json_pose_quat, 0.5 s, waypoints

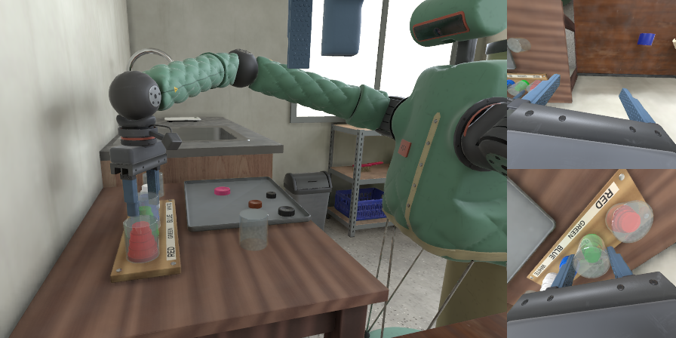R 797 176 82, 0 0 -100, 35 94 0, 56. L 558 522 334, 0 0 -100, 0 100 0, 110. Camera 622 776 301, -7 -97 -24, -100 6 1
{"right": {"position": [0.797, 0.176, 0.082], "rotation": [0.000, 0.175, 0.985, -0.001], "gripper": 0.056}, "left": {"position": [0.558, 0.522, 0.334], "rotation": [0.001, 0.000, -1.000, 0.001], "gripper": 0.110}}

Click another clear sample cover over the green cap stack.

{"right": {"position": [0.798, 0.176, 0.065], "gripper": 0.043}, "left": {"position": [0.559, 0.522, 0.334]}}
